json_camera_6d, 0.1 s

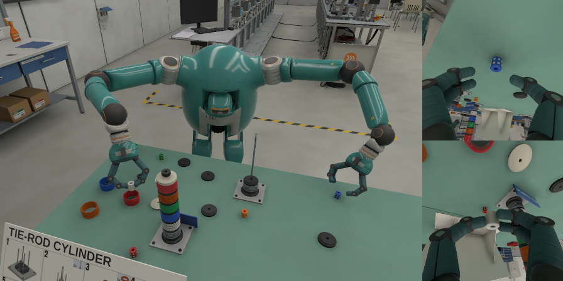R -250 148 885, 20 97 11, 94 -22 26, 15, tips 0 -18 130, 12 13 131, -12 15 130. L 475 175 1033, -48 82 32, 49 55 -68, 55, tips 0 37 134, 12 -36 135, -12 -35 135. Base. Camera 746, 1 -84 -54
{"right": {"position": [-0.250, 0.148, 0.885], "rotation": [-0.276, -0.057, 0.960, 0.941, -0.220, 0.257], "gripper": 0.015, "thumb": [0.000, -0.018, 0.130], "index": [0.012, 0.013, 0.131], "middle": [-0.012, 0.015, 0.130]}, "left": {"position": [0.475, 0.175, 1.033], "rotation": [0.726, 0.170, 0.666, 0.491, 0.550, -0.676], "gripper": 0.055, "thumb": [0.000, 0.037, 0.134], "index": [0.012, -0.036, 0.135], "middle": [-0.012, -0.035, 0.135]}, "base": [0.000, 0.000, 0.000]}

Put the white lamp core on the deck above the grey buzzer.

{"right": {"position": [-0.191, 0.118, 0.889], "rotation": [-0.362, -0.048, 0.931, 0.901, -0.274, 0.336], "gripper": 0.000, "thumb": [0.000, -0.012, 0.126], "index": [0.012, 0.008, 0.129], "middle": [-0.012, 0.010, 0.128]}, "left": {"position": [0.475, 0.175, 1.033], "rotation": [0.727, 0.169, 0.666, 0.492, 0.549, -0.676], "gripper": 0.055, "thumb": [0.000, 0.037, 0.134], "index": [0.012, -0.035, 0.135], "middle": [-0.012, -0.035, 0.135]}, "base": [0.000, 0.000, 0.000]}
